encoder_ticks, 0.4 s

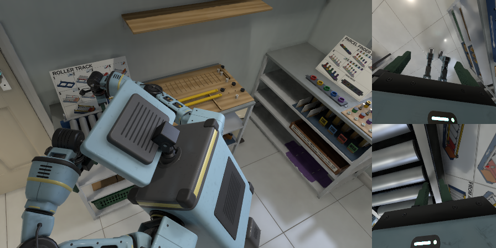R joints 118 31 -74 42 -103 96 -34, 686 -374 836, -1 -1 -100, 70 -71 0, 26. L joints 154 34 -85 108 -58 102 -101, 413 129 1066, 0 0 -100, 0 -100 0, 110. Torso joints 309. Base. Camera -20 454 1880, 16 -64 -75, -95 -31 7
3390,2399,1206,2530,872,3137,1658,26,3804,2439,1077,3281,1387,3207,895,110,309,0,0,2048

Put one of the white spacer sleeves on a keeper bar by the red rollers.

3409,2416,1210,2553,877,3164,1669,26,3804,2439,1078,3282,1387,3207,895,110,309,0,0,2048
